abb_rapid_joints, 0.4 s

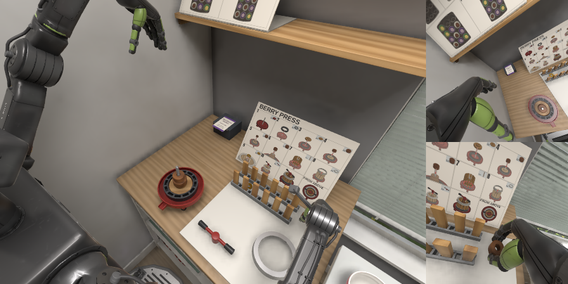R joints 39 53 -22 74 55 -64 24, 587 -465 936, 7 23 -97, 94 -33 -1, 28, tips 16 24 124, 24 65 125, 6 69 126, -10 41 57, -21 41 52. L joints 137 4 -86 30 96 -113 33, 499 92 1440, -22 -3 -97, -97 -9 23, 96, tips 15 12 123, 21 -106 124, 4 -106 125, -13 -107 122, -28 -104 102. Torso joints 460. Base. Camera 107 -417 1651, 58 43 -69, 58 -81 -2
T_ROB_R: MoveAbsJ [38.9,52.8,-21.7,73.8,54.8,-63.5,23.8], vmax, fine, tool0;
T_ROB_R: g_MoveTo 27.9;
T_ROB_R: Set_thumb [15.6,24.3,124.4];
T_ROB_R: Set_index [23.6,65.3,125.1];
T_ROB_R: Set_middle [6.4,69.0,125.5];
T_ROB_R: Set_ring [-9.9,40.6,57.0];
T_ROB_R: Set_little [-21.4,40.8,51.6];
T_ROB_L: MoveAbsJ [136.7,3.6,-85.9,30.1,95.7,-112.9,33.1], vmax, fine, tool0;
T_ROB_L: g_MoveTo 96.0;
T_ROB_L: Set_thumb [15.1,12.0,123.1];
T_ROB_L: Set_index [21.1,-105.6,124.2];
T_ROB_L: Set_middle [4.0,-106.2,125.3];
T_ROB_L: Set_ring [-12.5,-106.9,121.5];
T_ROB_L: Set_little [-28.1,-104.4,102.2];
Set_torso [459.8];
Set_base [0.0,0.0,0.0];

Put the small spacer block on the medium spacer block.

T_ROB_R: MoveAbsJ [51.5,53.8,-23.1,78.0,59.4,-84.0,24.8], vmax, fine, tool0;
T_ROB_R: g_MoveTo 12.5;
T_ROB_R: Set_thumb [16.6,41.3,120.4];
T_ROB_R: Set_index [22.6,57.3,123.1];
T_ROB_R: Set_middle [6.4,59.0,122.5];
T_ROB_R: Set_ring [-9.9,42.6,56.0];
T_ROB_R: Set_little [-21.0,40.9,51.2];
